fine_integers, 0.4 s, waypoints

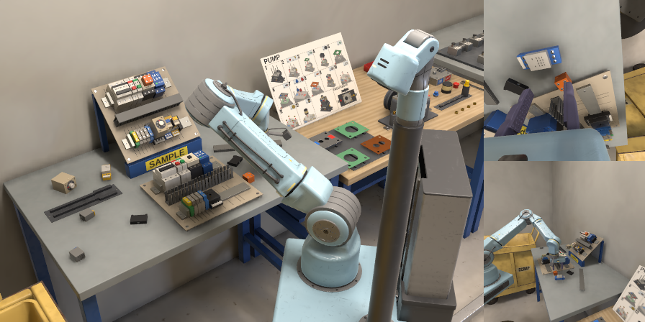R 306 -388 74, 1 0 -100, -54 84 0, 50. Base. Camera 60 1122 1089, 16 -82 -55, -98 -18 -3
30561,-38753,7416,-8776,30106,-18,5038,0,0,0

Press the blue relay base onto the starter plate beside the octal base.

28841,-41685,5425,-8251,30265,-115,5038,-3,-1,-1
